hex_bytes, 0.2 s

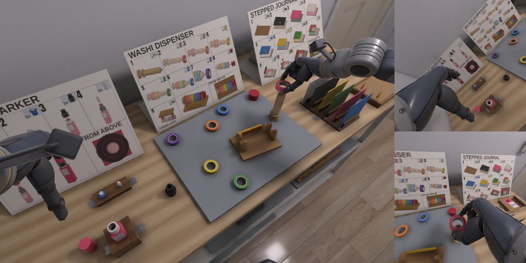R 270 491 584, -50 87 2, 4 0 100, 24, tips 15 20 124, 15 74 125, 6 45 62, -10 43 56, -22 41 51. L -237 337 175, 0 100 0, 33 0 -94, 96, tips 15 12 123, 21 -106 124, 4 -106 125, -13 -107 122, -28 -104 102. Base. Camera 1507, -3 78 63, 100 3 0

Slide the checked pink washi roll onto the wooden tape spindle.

7878128508078017F7E72800800800800800800800800800800800800800800800800800800800800800000800800800800800800800800800800800800800800800800800800
